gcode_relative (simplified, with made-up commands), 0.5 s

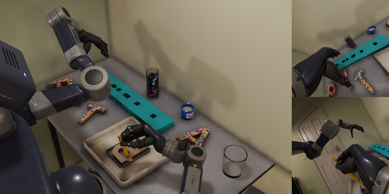R 367 -3 183, -85 51 -12, 40 78 48, 4, tips 16 35 125, 20 55 127, 4 53 124, -12 50 121, -28 50 109. L 526 363 269, 0 0 -100, -100 0 0, 96, tips 15 12 123, 21 -106 124, 4 -106 125, -13 -107 122, -28 -104 102. Base. Camera -89 -632 926, 53 60 -59, 73 -68 -2

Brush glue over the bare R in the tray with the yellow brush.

T1 G91 G1 X41.8 Y23.4 Z-0.9 A1.7 B-0.2 C-19.9 S0.0
T1 M100 (index) -0.4 -0.9 0.0
